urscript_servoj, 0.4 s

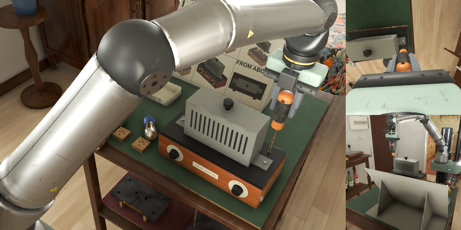R joints 45 35 24 67 -14 81 162, 557 -304 291, 0 0 -100, -7 -100 0, 31. Torso joints 495. Camera -85 -407 794, 64 38 -67, 54 -84 3
servoj([0.7783, 0.6100, 0.4274, 1.1741, -0.2427, 1.4089, 2.8294])
rq_move(182)
set_torso([0.495])

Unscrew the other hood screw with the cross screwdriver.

servoj([0.7809, 0.6091, 0.4233, 1.2117, -0.2383, 1.3644, 2.8310])
rq_move(205)
